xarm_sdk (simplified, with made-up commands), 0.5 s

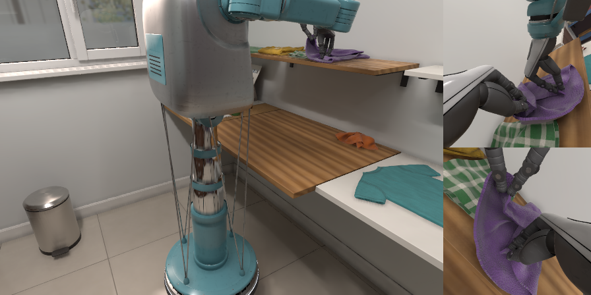R 578 -38 1184, -1 0 -100, 99 14 -1, 0, tips 15 37 126, 21 53 126, 6 51 126. L 600 53 1256, 23 -30 -93, -57 73 -38, 0, tips 18 -38 125, 22 -52 126, 3 -48 125. Base. Camera -444 -931 1328, 44 80 -41, 87 -49 -2
right.set_servo_cartesian([577.9, -37.9, 1183.9, -179.5, -0.1, 97.8])
right.set_gripper_position(0)
right.move_thumb(14.8, 37.3, 125.5)
right.move_index(20.9, 52.8, 126.4)
right.move_middle(5.6, 51.1, 125.8)
left.set_servo_cartesian([599.7, 53.2, 1255.8, -157.9, -0.1, -142.2])
left.set_gripper_position(0)
left.move_thumb(17.5, -38.3, 125.3)
left.move_index(21.9, -52.3, 126.2)
left.move_middle(3.3, -47.6, 125.2)
base.move(0.0, 0.0, 0.0)

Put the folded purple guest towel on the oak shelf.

right.set_servo_cartesian([575.5, -36.2, 1197.4, -182.0, -0.3, 97.9])
right.move_thumb(20.6, 79.9, 102.6)
right.move_index(18.5, 23.7, 111.3)
right.move_middle(4.9, 37.4, 117.8)
left.set_servo_cartesian([599.7, 53.3, 1255.8, -158.0, -0.1, -142.2])
left.move_thumb(20.4, -79.3, 102.7)
left.move_index(18.5, -25.0, 111.8)
left.move_middle(5.6, -34.8, 117.1)
base.move(0.0, 0.1, 0.0)
